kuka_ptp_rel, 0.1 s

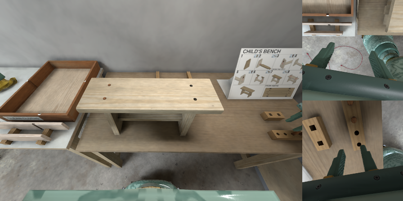R joints 86 86 -97 72 -108 84 -128, 381 -648 864, 1 1 -100, -100 1 -1, 34. L joints 139 78 -98 112 -134 153 -40, 367 404 1162, 2 0 -100, -22 -97 0, 77. Torso joints 300. Base. Head 0 52. Camera 155 0 1328, 62 0 -79, 0 -100 0

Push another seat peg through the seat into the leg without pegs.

R: PTP_REL {A1 0.11, A2 0.16, A3 0.06, A4 0.44, A5 -0.29, A6 0.13, A7 0.28}
L: PTP_REL {A1 0.06, A2 0.20, A3 -0.11, A4 -0.08, A5 -0.11, A6 0.01, A7 -0.28}
SET_base({forward -4.4, left -15.1, turn_left 0.00})
